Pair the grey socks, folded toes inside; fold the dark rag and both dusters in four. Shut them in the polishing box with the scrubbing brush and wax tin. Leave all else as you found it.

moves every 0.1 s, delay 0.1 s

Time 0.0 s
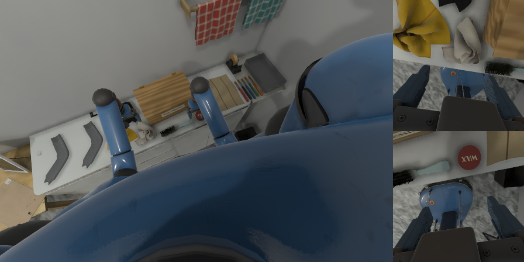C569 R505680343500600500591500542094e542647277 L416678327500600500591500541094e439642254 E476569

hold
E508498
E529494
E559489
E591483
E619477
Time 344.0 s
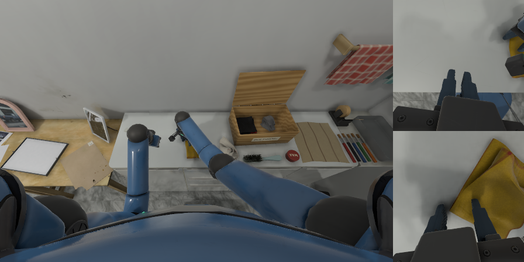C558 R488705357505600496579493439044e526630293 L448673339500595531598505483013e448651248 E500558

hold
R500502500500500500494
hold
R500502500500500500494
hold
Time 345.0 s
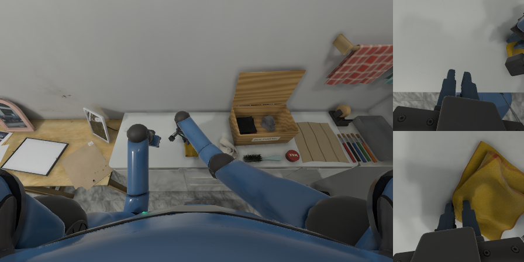C558 R488705357506600496579493439016e526630294 L448673339500595531598506483013e448651248 E500558

hold
R500502499500500500497
hold
R501503499500500500497
hold
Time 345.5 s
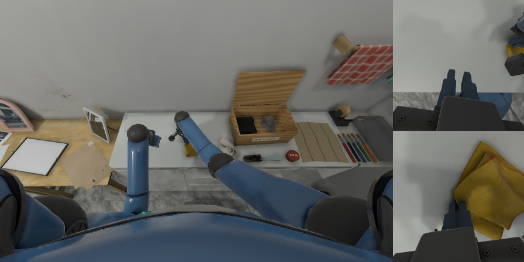C558 R488705357506600496579493439005e526630293 L448673339500595531598505483013e448651248 E500558

hold
hold
R500500500
R500498500500500501504
R501496499
R502491498501500501500
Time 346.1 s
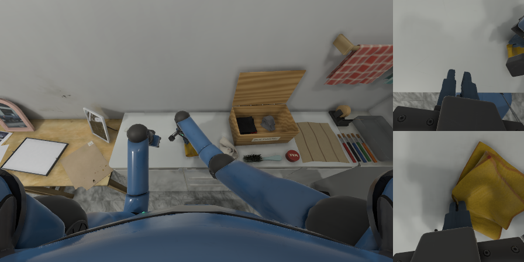C558 R488704357505600496579493439003e526630293 L448673338500595531598505483013e449651248 E500558

R503487498501500501500
R504485497501500502500
R504484497
R504484497501501501500
R505483497502501501500
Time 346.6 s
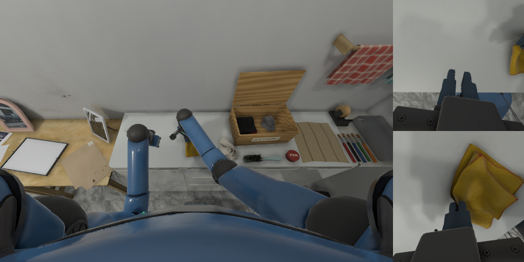C558 R490697356503600498579497438003e529634289 L448673339500595531598505483013e448651248 E500558

R506482495503501501500
R507481494504501502500
R508481493504501502500
R509481493504501501500
R508480494504501501500
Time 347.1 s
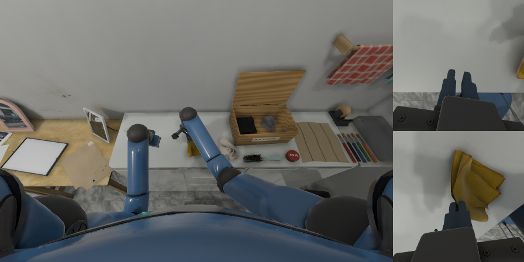C558 R494687353499600505577503437003e533639283 L448673339500595531598505483013e448651248 E500558

R507480495503501501500
R507480495504502502500
R507480496505502502500
R507479497505501503500
R507479498505501504500
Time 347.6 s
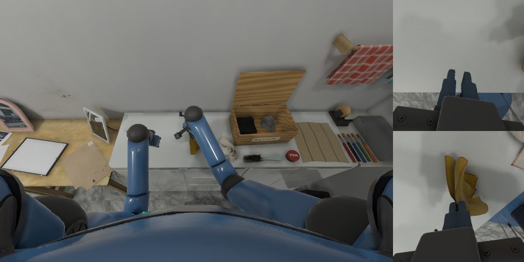C558 R498675350496599513575511435003e537642277 L448673338500595531598505483013e449651248 E500558

R506479498506501504500
R506479498506501504500
R505479499506501504500
R505479499505501504500
R504483499504501503500
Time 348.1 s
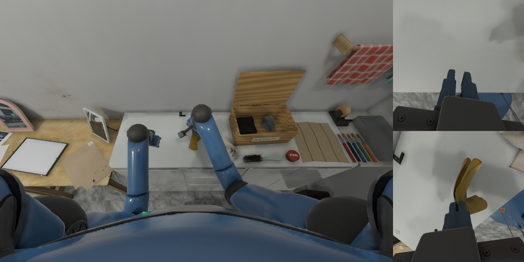C558 R501664349489596524573524436003e540644273 L448673338500595531598505483013e448651248 E500558

R503488500503501502500
hold
R500498501501500500500
hold
R500500500
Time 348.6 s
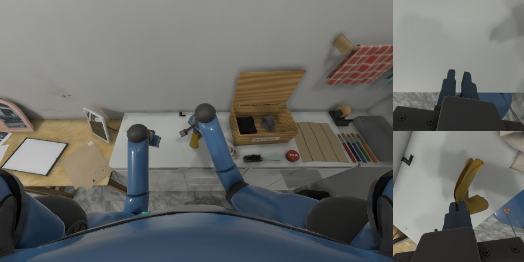C558 R502659349487595528572529436003e541645272 L448673338500595531598505483013e448651248 E500558

hold
hold
hold
hold
hold
R502501498
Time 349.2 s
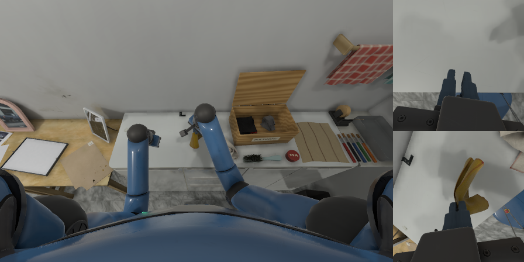C558 R502659349487595528572529437003e541645272 L448673338500595531598505483013e448651248 E500558

R504502495499499499500
R507503492
R510505491498499498500
R511507490498498498500
R509508490498498497500
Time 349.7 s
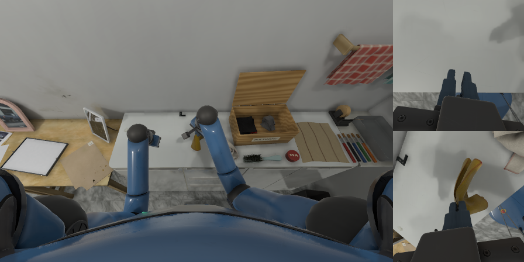C558 R505661346488596526573526437003e543646270 L448673338500595531598505483013e448651248 E500558

R507511491497498497500
R505512494496498496500
R501512499495498496500
R496512503495499497500
R492510505496499498500
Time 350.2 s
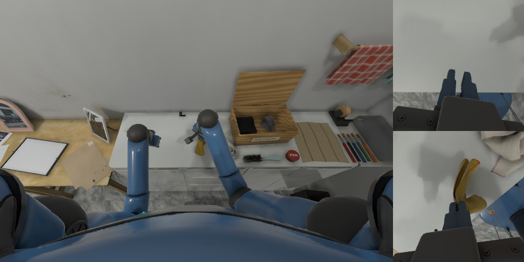C558 R508667343493598519577517439003e544646268 L448673339500595531598505483013e448651248 E500558

R491509506496499498500
R491508507496500498500
R491508507497500498500
R490508508497500498500
R491510507497500498500
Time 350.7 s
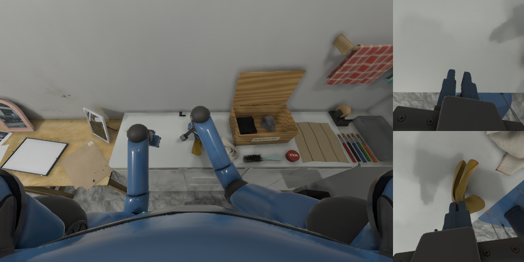C558 R504672346498599512578509438003e540644274 L448673338500595531598505483013e448651248 E500558

R491511507497500499500
R491512507496500499500
R491511507496500499500
R491511507497500499500
R491512506497500499500
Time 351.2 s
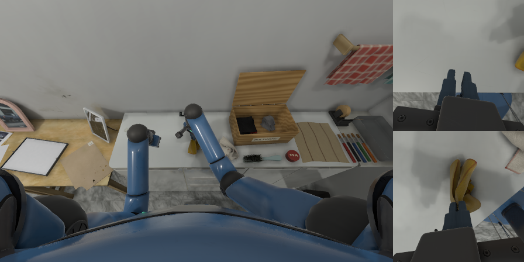C558 R499679351501600504578502438003e536640280 L448673338500595531598506483013e448651248 E500558

R491512506497500499500
R491513506497500498500
R491512507497500498500
R492512506498500499500
R493513505498500499500
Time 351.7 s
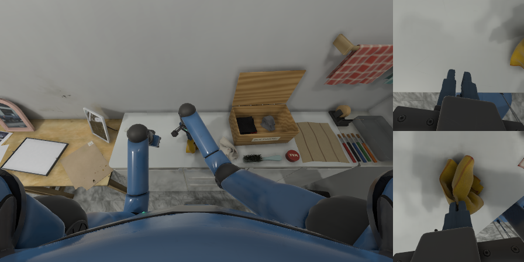C558 R494686354504600498578496438003e531636287 L448673338500595531598506483013e448651248 E500558

R493512505498500498500
R493512505
R494512505499500499500
R494512505498500498500
R494512505
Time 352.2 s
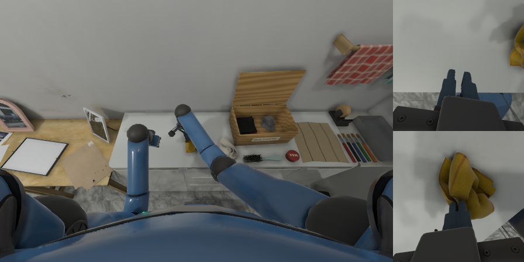C558 R490693357506600495578492438003e527631292 L448673338500595531598505483013e448651248 E500558

R494512504499500498500
R495512504499500498500
R495512504499500498500
R496510503
R497506502499500499500
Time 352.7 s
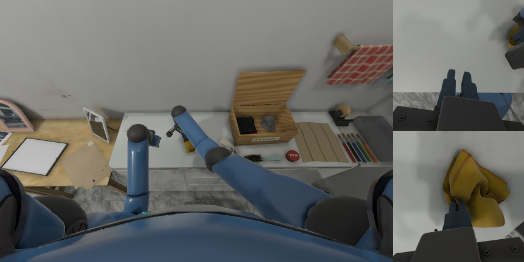C558 R487700360510599492578487438003e522624298 L448673338500595531598506483013e448651248 E500558

hold
hold
R500500499
hold
hold
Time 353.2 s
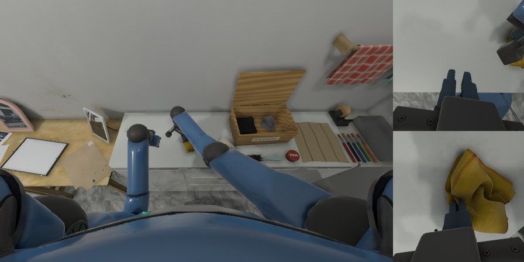C558 R486702360511599491577486438003e520621300 L448673338500595531598505483013e448651248 E500558

hold
R500497500501500501500
R501493500
R502489499502500502500
R501484498502499503500
R502483497502499503500
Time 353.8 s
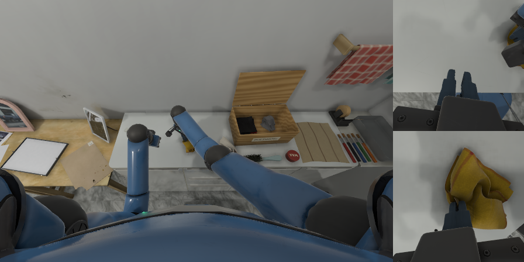C558 R486699360509599493578489438003e522625297 L448674338500595531598505483013e449651248 E500558

R502483497502500503500
R501484497502500503500
R501483498502500502500
R501482498503500502500
R501480497505500503500
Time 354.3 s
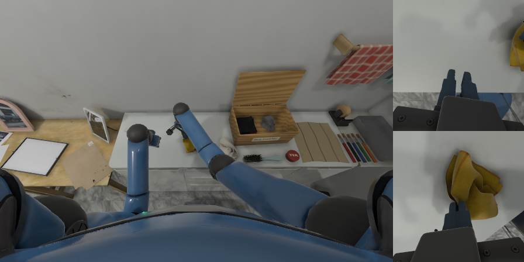C558 R487690359504600498579496438003e527631292 L448673338500595531598505483013e448651248 E500558

R501480497506500504500
R501479497507500504500
R501479497507500504500
R501479497507500504500
R500479498507500504500
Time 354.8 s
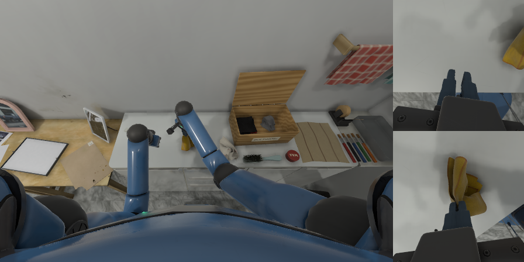C558 R487678357496599510579509439003e531637285 L448673339500595531598505483013e448651248 E500558

R500479498507500503500
R500479498507500503500
R500480499506500504500
R500481499505500503500
R500482500504500503500
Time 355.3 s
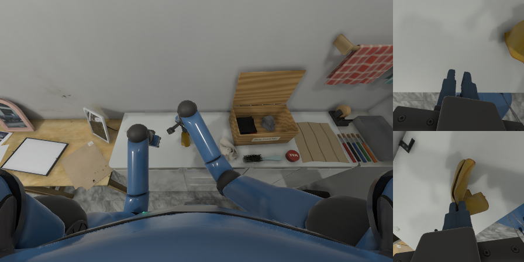C558 R487667356489597522577522441003e533640280 L448673338500595531598505483013e449651248 E500558

R500482500504500503500
R500482500504500502500
R500483500504500502500
R500483500504500503500
R500486500503500502500
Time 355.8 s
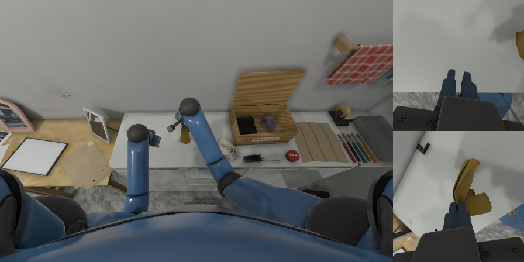C558 R487657356485594530576530443003e534640279 L448673338500595531598505483013e448651248 E500558

R500491500502500501500
R500495500501500501500
hold
R500500500
hold
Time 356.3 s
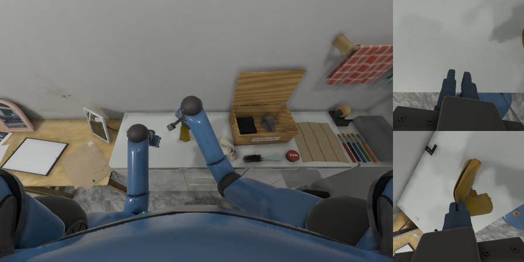C558 R488652356482593533575534444003e534640279 L448673338500595531598505483013e448651248 E500558

hold
hold
hold
hold
hold
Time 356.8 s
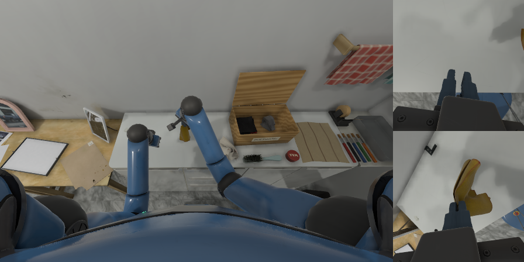C558 R488653356482593533575534444003e534640279 L448673338500595531598505483013e448651248 E500558

hold
hold
hold
hold
hold
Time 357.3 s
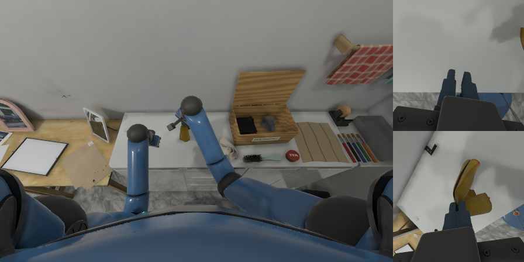C558 R488653356483593533575534444003e534640279 L448673338500595531598505483013e448651248 E500558

hold
hold
hold
hold
hold
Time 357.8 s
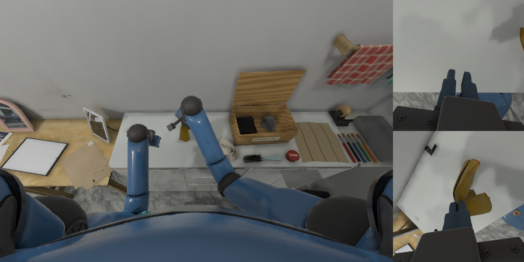C558 R488653356482593533575534444003e534640279 L448673338500595531598505483013e448651248 E500558

hold
hold
hold
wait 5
R502500498501497499500
R504501496501493498500
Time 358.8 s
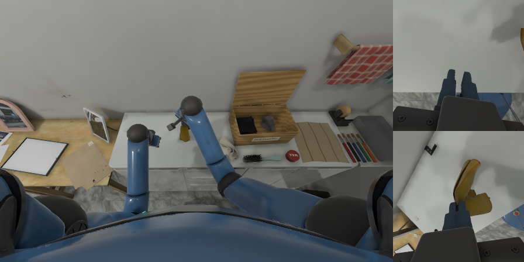C558 R488653356482593533576534444003e534640279 L448673338500595531598505483013e448651248 E500558

R506502494502488496500
R508502492502485494500
R509502491502484493500
R510503490502484493500
R509503491503484493500
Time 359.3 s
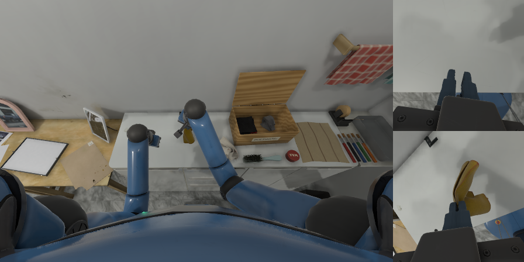C558 R491654352483593532590528467003e536642276 L448673338500595531598505483013e448651248 E500558

R509502491503483493500
R509502491502483494500
R509502492502484494500
R508503492502484493500
R508503492502483493500
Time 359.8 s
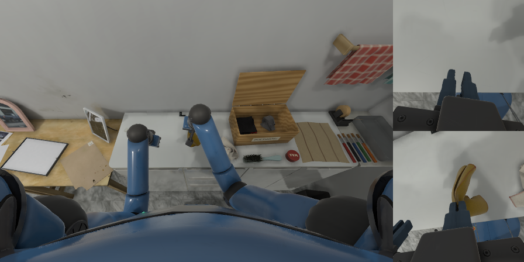C558 R496655347485594532599517498003e539644272 L448673338500595531598505483013e448651248 E500558

R508502493502483493500
R508502493502484493500
R507502493502484494500
R507502493503484494500
R507503493503484493500
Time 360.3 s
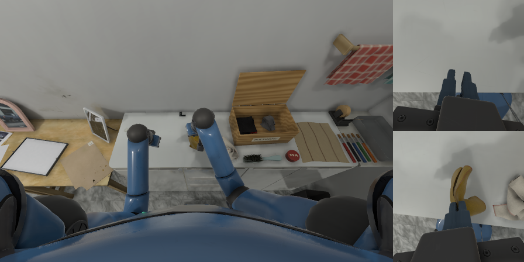C558 R501657343487594531595504530003e542646269 L448673338500595531598505483013e448651248 E500558

R506502494502483493500
R506502494502483494500
R506502495502484494500
R505502495502484493500
R504502496503484493500
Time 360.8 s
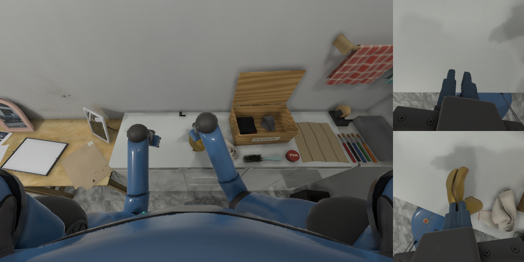C558 R504658340489594531581491558003e544647265 L448673338500595531598505483013e448651248 E500558

R504502496503483494500
R504502497502483494500
R503502497502484493500
R503502498502484493500
R502501499502484493500
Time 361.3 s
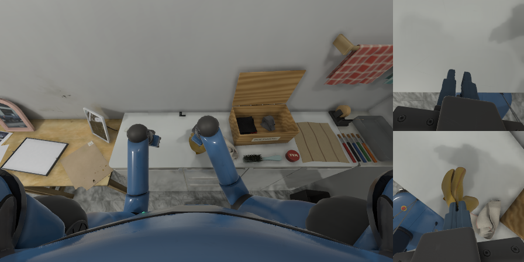C558 R506659338490594532557478579003e545648262 L448673338500595531598505483013e448651248 E500558

R501502499502484494500
R501504499501488495500
R501507499499493496500
R501509500498497497500
R501511502497499498500
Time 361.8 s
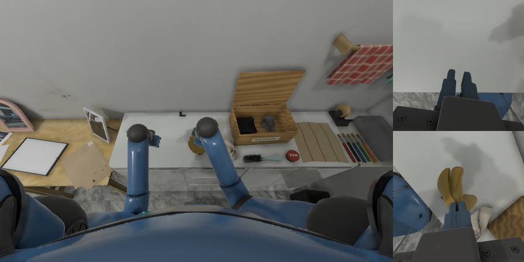C558 R507662338493595531536473589003e546648261 L448673339500595531598505483013e448651248 E500558

R501511504496500499500
R501511505495500499500
R500511509495500498500
R499511512496500498500
R499510513496500499500
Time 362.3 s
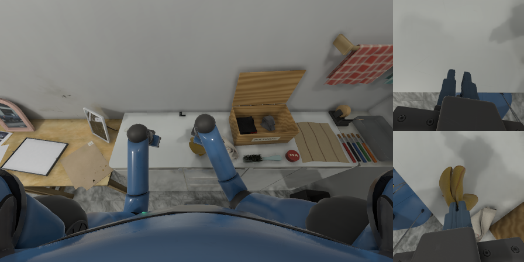C558 R507668342496597523535480591003e544648265 L448673339500595531598506483013e448651248 E500558

R499509514496500500500
R499509514497500500500
R500510513497500499500
R500510513497500499500
R499510513497500499500
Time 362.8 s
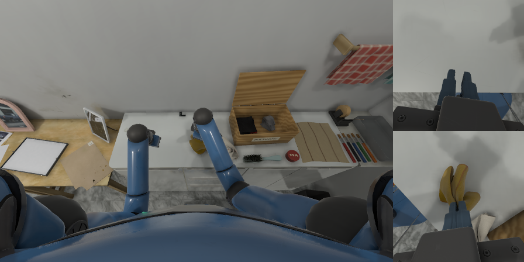C558 R507674349497599516535486593003e542645272 L448673338500595531598505483013e448651248 E500558

R499510514498500499500
R499510513498500500500
R499510513
R500511512499500500500
R500511512498500500500
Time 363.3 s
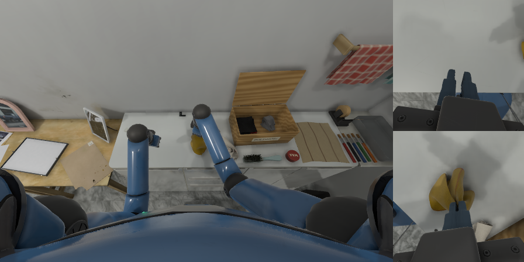C558 R506680357498599512535489593003e540642278 L448673338500595531598505483013e449651248 E500558

R499512512
R499511513499500500500
R499511513499500499500
R499511513498500499500
R500512512
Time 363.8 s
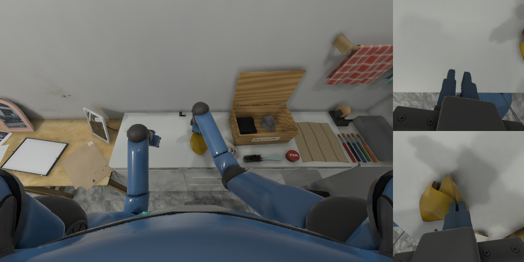C558 R506687364499600509535492593003e538639285 L448673338500595531598505483013e448651248 E500558

R499512511499500500500
R499512510498500500500
R499510510498500500500
R499510510498500500500
R500511510
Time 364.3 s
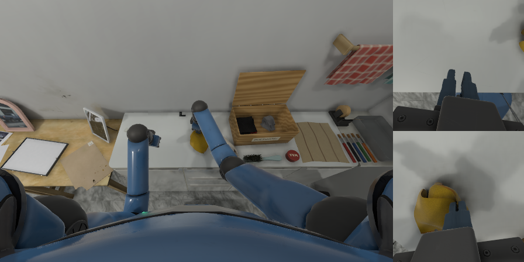C558 R505693370499600505535495594003e536634292 L448673338500595531598505483013e448651248 E500558

R500511510498500500500
R499511510
R499510509498500499500
R499508506498500499500
R499505504
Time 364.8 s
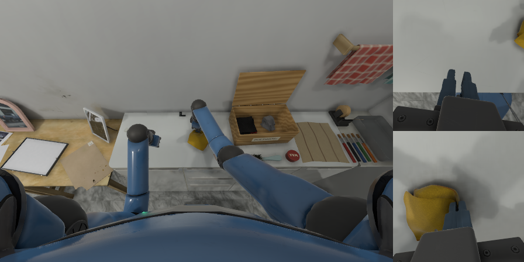C558 R505700375500600501535499594003e534628300 L448673338500595531598506483013e448651248 E500558

R500503502
hold
hold
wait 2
R500500500499500500519
hold
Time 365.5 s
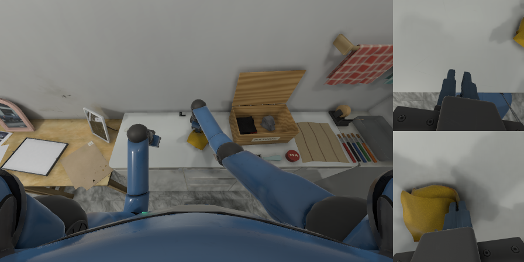C558 R505701376500600501535499594003e533625302 L448673338500595531598505483013e448651248 E500558

hold
hold
hold
hold
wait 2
R500495501501501500500 L500500500500500500516
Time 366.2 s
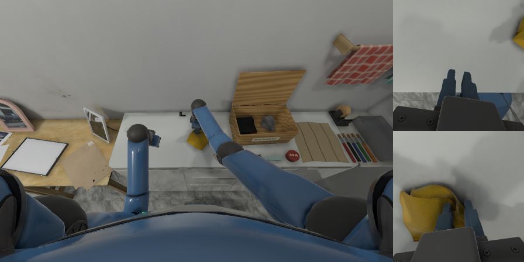C558 R505701376500600500535500594022e533625303 L448673338500595531598505483013e448651248 E500558

R500491502501502500500
R500486502501502500500
R500481501502503500500
R500479500502504501500 L500499499500501500500
R501479500502505501500 L501499499500502500500
